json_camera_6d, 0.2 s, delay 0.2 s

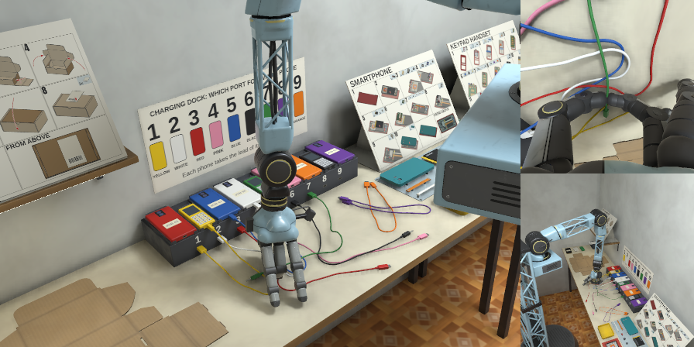R 29 232 1256, -1 91 41, 29 40 -87, 0, tips 0 -12 159, 30 118 162, 0 8 160, -30 113 167. Base. Camera 822, -8 -87 -48
{"arm": {"position": [0.029, 0.232, 1.256], "rotation": [0.957, -0.110, 0.270, 0.291, 0.395, -0.871], "gripper": 0.000, "thumb": [0.000, -0.012, 0.159], "index": [0.030, 0.118, 0.162], "middle": [0.000, 0.008, 0.160], "ring": [-0.030, 0.113, 0.167]}, "base": [0.000, 0.000, 0.000]}

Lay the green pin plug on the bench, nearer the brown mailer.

{"arm": {"position": [0.036, 0.182, 1.237], "rotation": [0.970, -0.088, 0.227, 0.243, 0.330, -0.912], "gripper": 0.000, "thumb": [0.000, -0.006, 0.155], "index": [0.030, 0.105, 0.171], "middle": [0.000, 0.000, 0.156], "ring": [-0.030, 0.110, 0.169]}, "base": [0.000, 0.000, 0.000]}
